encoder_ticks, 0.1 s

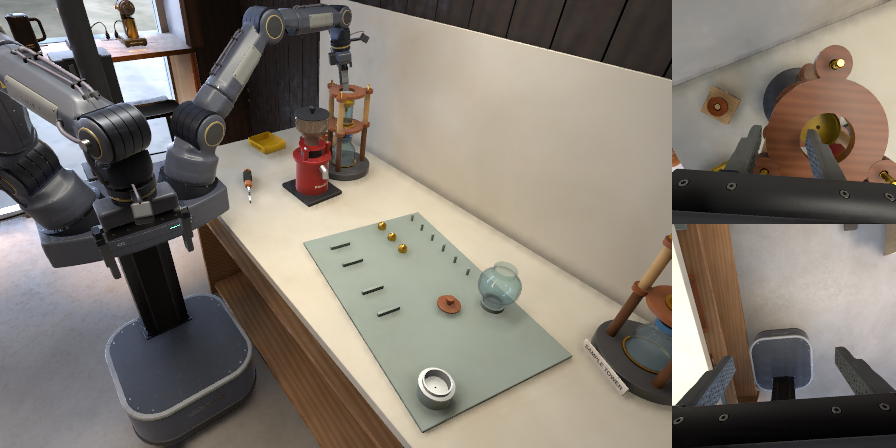R joints -33 38 -14 75 -10 76 25, 510 -57 318, 0 0 -100, 0 -100 0, 110. L joints 112 31 16 42 1 82 -37, -47 789 318, 6 13 -99, 90 -44 0, 48. Torso joints 578. Base. Camera 1094 -131 781, -62 50 -60, 60 80 4
1673,2482,1892,2897,1929,2911,2330,110,3322,2399,2225,2521,2054,2983,1624,48,578,0,0,2048

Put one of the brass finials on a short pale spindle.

1674,2482,1892,2897,1929,2911,2330,110,3294,2390,2218,2474,2046,3036,1656,48,578,0,0,2048
